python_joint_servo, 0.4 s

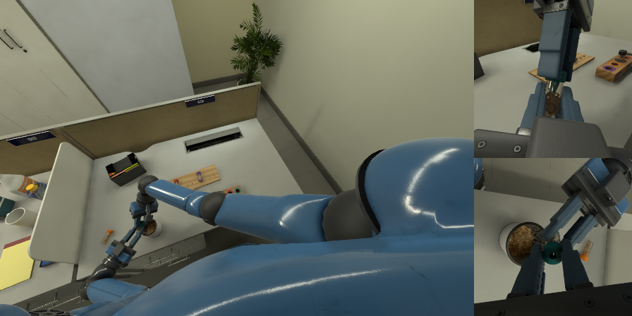R joints -47 42 38 37 -72 20, 404 322 156, -30 51 -80, -22 78 58, 26. L joints 62 -1 69 78 -101 -126, 388 344 130, 74 -67 -11, -68 -71 -20, 22. Torso joints 758. Base. Camera 97 -24 922, 53 -19 -83, -33 -94 0
right.servo_j([-0.825, 0.734, 0.659, 0.642, -1.256, 0.343])
right.gripper.move(0.026)
left.servo_j([1.091, -0.014, 1.200, 1.368, -1.766, -2.196])
left.gripper.move(0.022)
torso.move(0.758)
base.move(0.000, 0.000, 0.000)

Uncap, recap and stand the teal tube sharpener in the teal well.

right.servo_j([-0.825, 0.727, 0.677, 0.637, -1.263, -0.589])
right.gripper.move(0.018)
left.servo_j([1.091, -0.014, 1.200, 1.370, -1.767, -2.194])
left.gripper.move(0.014)
